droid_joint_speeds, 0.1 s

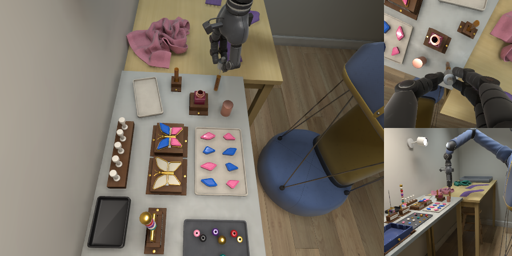R joints 130 33 -122 120 -69 24 -108, 657 -159 140, 1 -3 -100, 16 -99 3, 15, tips 0 -19 176, 15 18 177, -15 19 178. Torso joints 544. Camera 873 327 637, -14 -47 -87, -98 18 6

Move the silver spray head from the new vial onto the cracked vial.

[-0.11, -0.02, -0.01, 0.02, 0.05, -0.12, 0.04, 1.00, 0.000, 0.000, 0.000, 0.000, 0.000, 0.000, 0.000, 0.000, 0.000, -0.001]
